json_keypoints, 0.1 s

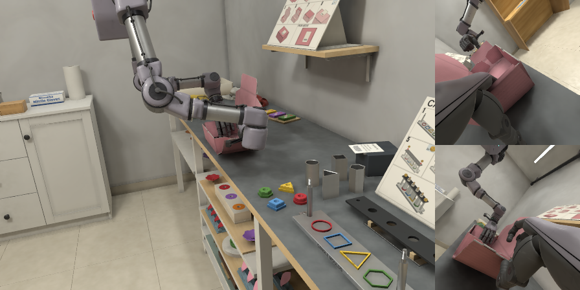R 371 -217 898, 10 73 -68, 9 67 73, 23, tips 16 21 107, 24 75 109, 5 43 74, -11 40 66, -27 38 59. L 354 114 816, 10 -2 -99, 4 100 -2, 96, tips 15 12 123, 25 -99 126, 5 -106 125, -16 -106 122, -39 -101 104. Base. Camera 49 -1466 1318, 17 93 -33, 98 -21 -8
{"right": {"points": [358.2, -303.6, 979.8, 368.5, -231.1, 882.3, 372.5, -202.0, 913.8], "thumb": [16.1, 21.3, 107.4], "index": [23.5, 75.3, 109.2], "middle": [5.0, 43.4, 74.3], "ring": [-11.3, 40.1, 66.0], "little": [-27.1, 37.8, 59.5]}, "left": {"points": [342.0, 117.0, 935.2, 356.4, 172.3, 814.8, 351.8, 56.4, 816.9], "thumb": [15.1, 12.0, 123.1], "index": [25.3, -99.2, 126.1], "middle": [5.0, -106.3, 125.3], "ring": [-16.1, -106.5, 121.9], "little": [-39.4, -100.7, 103.9]}, "base": [0.0, 0.0, 0.000]}

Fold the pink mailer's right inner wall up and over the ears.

{"right": {"points": [358.2, -303.5, 979.1, 368.5, -230.8, 881.9, 372.5, -202.2, 912.9], "thumb": [16.4, 22.5, 107.4], "index": [23.3, 75.4, 109.3], "middle": [5.0, 42.8, 74.0], "ring": [-11.4, 39.5, 65.8], "little": [-27.1, 37.1, 59.1]}, "left": {"points": [340.2, 115.5, 929.3, 355.2, 173.9, 810.6, 351.0, 58.4, 809.4], "thumb": [15.2, 11.8, 123.4], "index": [24.2, -91.6, 127.5], "middle": [5.0, -106.2, 125.3], "ring": [-16.2, -105.8, 121.9], "little": [-39.8, -101.5, 103.5]}, "base": [0.0, -0.1, 0.000]}
